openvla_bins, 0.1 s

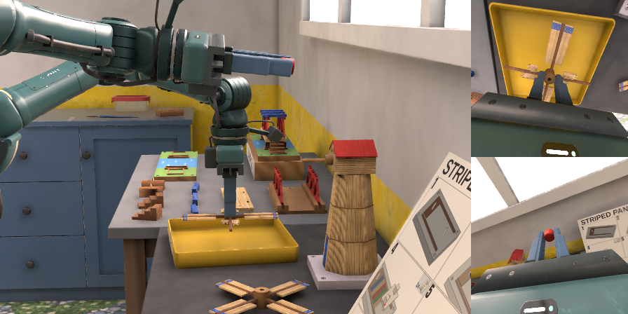R 57 -114 906, 99 10 5, 2 30 -96, 19. L -10 93 1329, 0 98 19, 3 19 -98, 21. Camera 420, -1 -98 -19

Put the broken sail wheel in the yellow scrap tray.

128 128 128 128 128 128 0 128 129 128 128 128 128 0
